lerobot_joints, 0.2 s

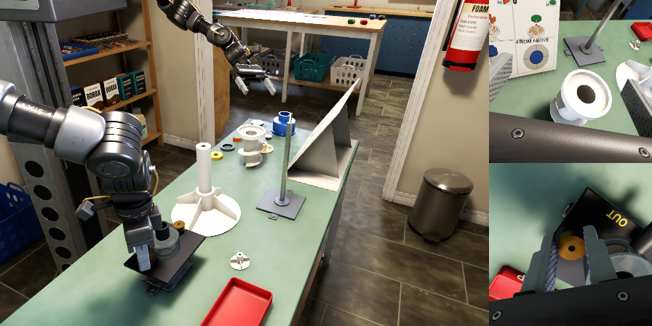R joints 30 55 -59 86 -64 -28 75, 389 -442 844, 0 0 -100, -51 86 0, 27. L joints 23 50 -48 90 -23 11 -128, 549 246 985, 53 -74 -41, -76 -63 17, 110. Torso joints 940. Base. Camera 649 -891 1356, -11 86 -51, 99 14 2
{"right_j1.pos": 30.1, "right_j2.pos": 54.8, "right_j3.pos": -59.5, "right_j4.pos": 86.2, "right_j5.pos": -63.9, "right_j6.pos": -28.3, "right_j7.pos": 74.6, "right_grip.pos": 24, "left_j1.pos": 23.1, "left_j2.pos": 49.8, "left_j3.pos": -48.0, "left_j4.pos": 89.7, "left_j5.pos": -22.9, "left_j6.pos": 11.1, "left_j7.pos": -128.2, "left_grip.pos": 100, "t1.pos": 939.7, "forward.pos": 0.0, "left.pos": 0.0, "turn_left.pos": 0.0}

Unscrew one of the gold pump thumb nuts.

{"right_j1.pos": 34.1, "right_j2.pos": 55.7, "right_j3.pos": -66.1, "right_j4.pos": 86.5, "right_j5.pos": -61.6, "right_j6.pos": -26.2, "right_j7.pos": 47.1, "right_grip.pos": 14, "left_j1.pos": 23.2, "left_j2.pos": 49.9, "left_j3.pos": -47.9, "left_j4.pos": 89.8, "left_j5.pos": -23.0, "left_j6.pos": 11.1, "left_j7.pos": -128.0, "left_grip.pos": 100, "t1.pos": 938.2, "forward.pos": 0.1, "left.pos": 0.0, "turn_left.pos": 0.0}
